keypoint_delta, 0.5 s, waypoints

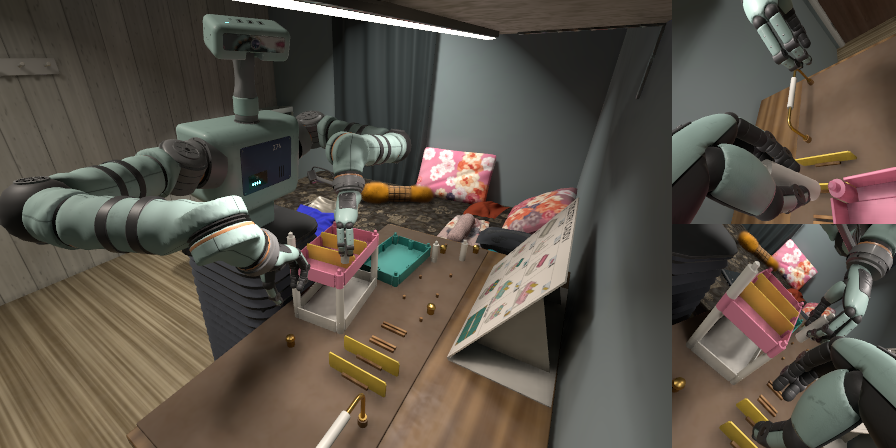R -89 340 441, 5 100 7, 55 -9 83, 30, tips 13 18 104, 18 61 105, 4 61 105. L 10 341 581, 0 100 0, -3 0 100, 11, tips 13 -28 105, 18 -51 105, 3 -51 105. Base. Camera 1374, -1 44 90, 100 2 0

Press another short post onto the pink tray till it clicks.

R500500500498500497503499504t500500500i500500500m500500500 L487512498499501489498501510t501487496i499507497m500506498 B500500500
